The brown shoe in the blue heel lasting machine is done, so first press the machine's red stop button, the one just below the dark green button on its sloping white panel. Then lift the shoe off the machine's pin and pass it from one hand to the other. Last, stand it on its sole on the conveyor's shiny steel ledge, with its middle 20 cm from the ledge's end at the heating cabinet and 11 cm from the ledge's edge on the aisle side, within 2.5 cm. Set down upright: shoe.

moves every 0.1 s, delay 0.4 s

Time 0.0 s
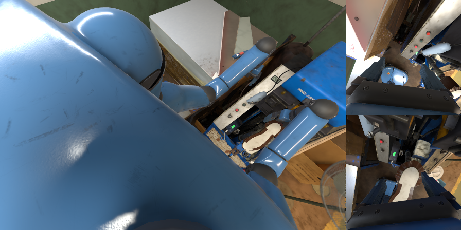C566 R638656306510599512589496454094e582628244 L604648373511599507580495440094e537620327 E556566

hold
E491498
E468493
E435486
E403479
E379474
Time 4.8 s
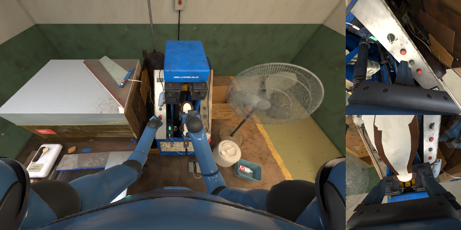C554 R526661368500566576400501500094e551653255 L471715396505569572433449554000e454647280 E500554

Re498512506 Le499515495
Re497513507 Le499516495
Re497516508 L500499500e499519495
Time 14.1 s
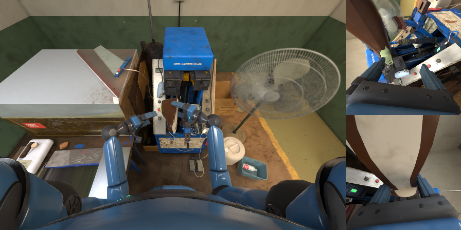C554 R501636361417518553488402515066e554653256 L472645350569536562453588501094e448654242 E500554

L508485485495495485500
L507486487496495486500
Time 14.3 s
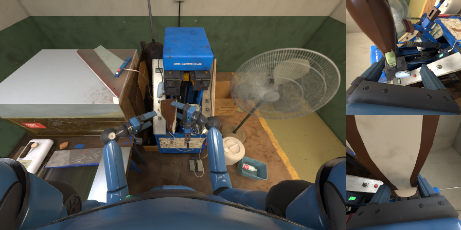C554 R499636360416510553498401517066e554654253 L474641346571528564468595494094e449654236 E500554

L506488490497496489500
L505491492497498492500
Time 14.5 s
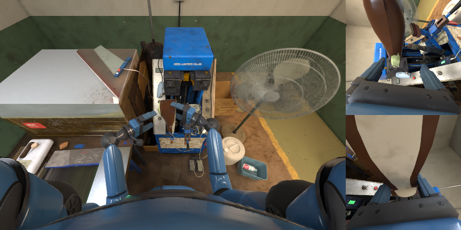C554 R499636360415509552500401517066e554654253 L476638344572523566478597490094e450653233 E500554

L502495495499499495500
hold
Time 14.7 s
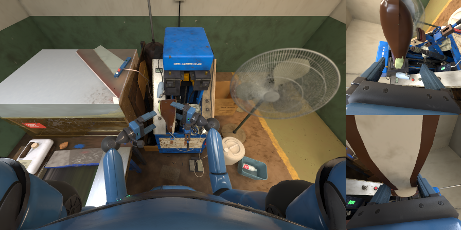C554 R499636360415509552500401517066e554654253 L477635341571518568489598486094e451652228 E500554

L500500500
hold
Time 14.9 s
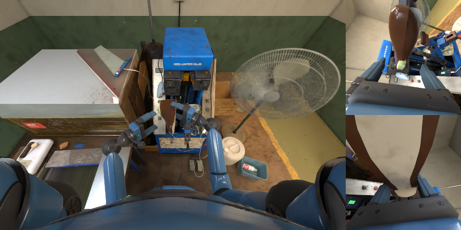C554 R499636360415509552500401517066e554654253 L479633339571514569497599483094e451652224 E500554

L502500501
L510501509500501499500
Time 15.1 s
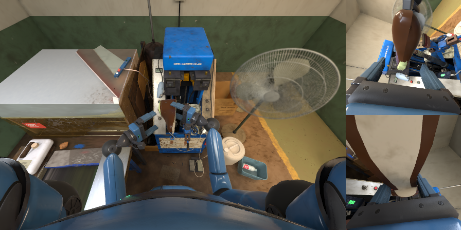C554 R499636360415509552500401517066e554654253 L479632338571512570500598483094e451651223 E500554

L518503518499503499500
L523504523499504499500
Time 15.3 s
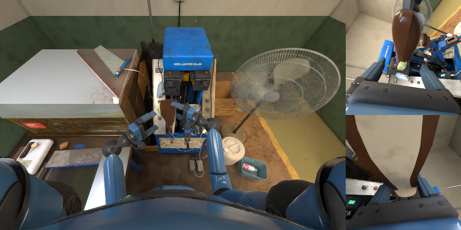C554 R499636360415509552500401517066e554654253 L479632338571512570500598483094e451651223 E500554

L525504525499503498500
L523504521499502498500
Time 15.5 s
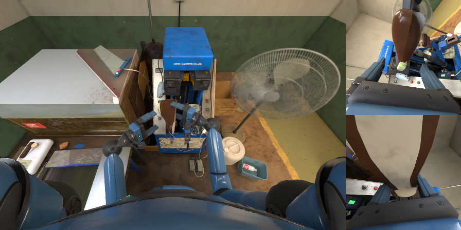C554 R499636360415509552500401517066e554654253 L480632339571512570501598483094e451651223 E500554

L519503517
L516502513500501500500
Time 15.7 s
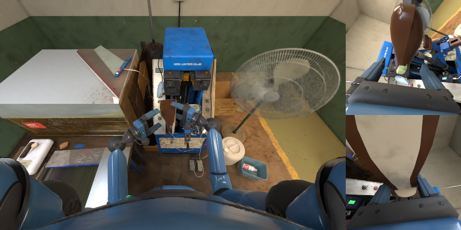C554 R499636360415509552500401517066e554654253 L484633344573512568501598482094e449652227 E500554

L513501510
L507500506
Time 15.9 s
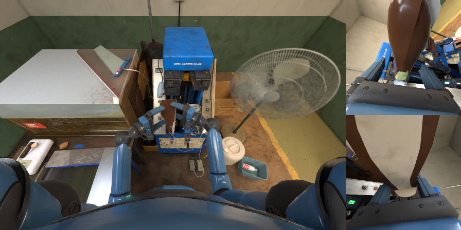C554 R499636360415510552500401517066e554654252 L490634349574511566502598481094e447653233 E500554

hold
hold
